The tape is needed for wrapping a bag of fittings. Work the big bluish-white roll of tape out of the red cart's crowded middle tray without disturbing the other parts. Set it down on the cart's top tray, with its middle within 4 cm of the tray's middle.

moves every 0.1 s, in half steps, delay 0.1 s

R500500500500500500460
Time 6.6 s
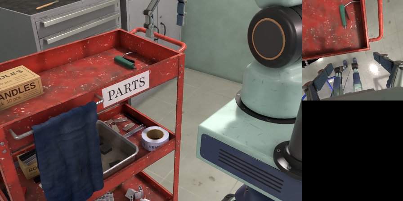C532 R510588500500600500568500573138e538473429

R507508492501502502460
R519522480500504504460
R531544468502508508460
R539566460503508512460
R537582461504508514460
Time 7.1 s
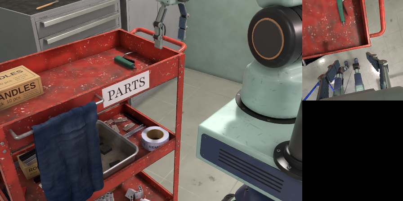C532 R517600492493600502572504570077e541472428

R529590467504506514461
R518600472505504511500
R507600481507502510500
R498604490508500512500
R491604500510498513500
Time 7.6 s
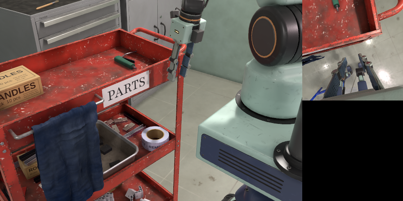C532 R520628487482598509573507568046e546479442

R485602505513496514500
R479602508513496514500
R477602513516498515500
R474602519517500518500
R471598523520500519500
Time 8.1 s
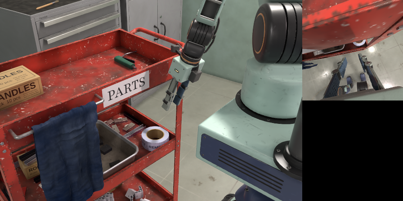C532 R514656490469593521571507571046e565506467

R469596528522502518500
R467596529524504518500
R468594535525504519500
R469592537525504519500e554664508
R470588540526506517500e537658494
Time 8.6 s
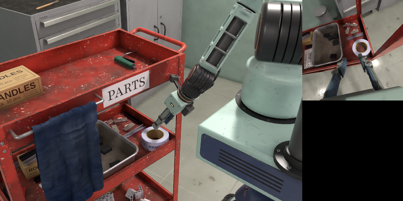C532 R506682499457580542572503569046e582548476

R477572535521506512500e524626486
R481552526515504508500e513590485
R490530516509504505500
R496512506505502502500
hold
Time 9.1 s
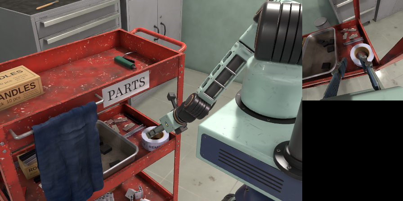C532 R502692504454573551575500567046e585570474

R500502500
hold
R497508504
R493518512
R487530519
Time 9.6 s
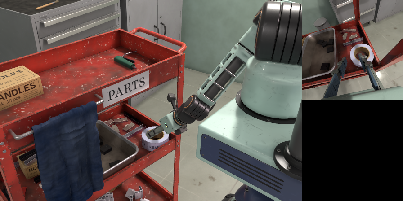C532 R502694505454572551574500567046e584571474

R481540520
R479544521
R479544521
R482536517
R484528512500500500460e486526493
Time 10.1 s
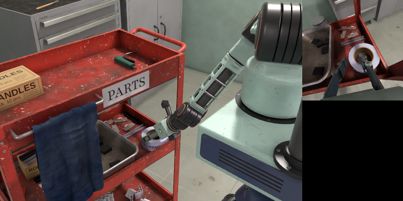C532 R496705511454572551574500567046e577581473

R488520508500500500460e490522493
R490514502500500500460e489514496
R494506501500500500463e493506499
Re496504500
R499504498
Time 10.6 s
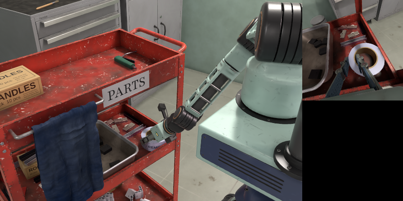C532 R494708512454572551574500567027e575584472

hold
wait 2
R498504496
R494504492
R487504486
R483502483
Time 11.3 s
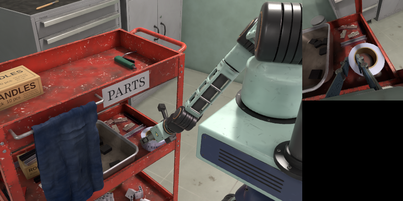C532 R493708511454572551574500567027e574585472

R486498484
R490484489
R494464496
R498444501e509450515
R500438500e511446515
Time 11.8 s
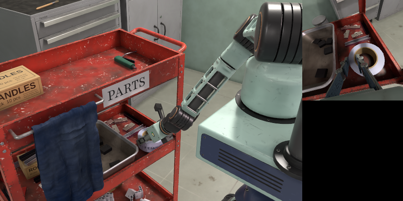C532 R490701508454573551574500567027e573578474

R500442500e506450513
R498454501e504460509
R500474500e506480504
hold
hold
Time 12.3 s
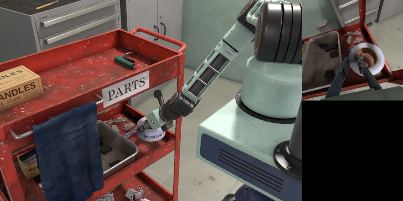C532 R490692508454573551574500567027e574570476

hold
hold
hold
R502480486500494500500
R507462468499484498500
R517442452501476497500
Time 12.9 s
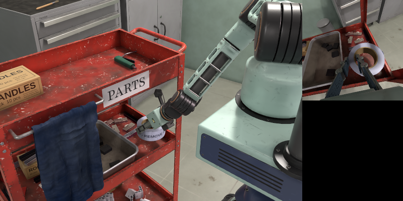C532 R491686504450573547569500573027e576565477

R525434440502470499500
R533430434500466500500e563430488
R538428431500464500500
R545428430500464500500
R547430431500466500500
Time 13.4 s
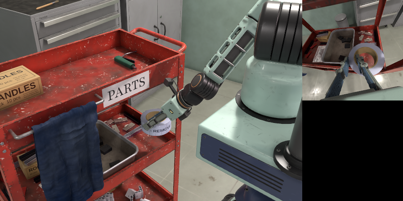C532 R500669487439573531545500589027e593546473

R549428435500466500500
R547426440501466502500
R544422444501466502500
R539418446503468501500
R533412452503470501500
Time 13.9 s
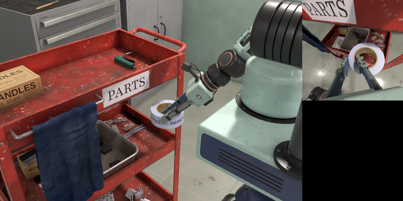C532 R512648471433573510515500599027e614528457

R528408456501470502500
R522404461499472503500e566468416
R512402465502474504500e550470423
R501398469502474504500e536472435
R494396474499476503500e524476447
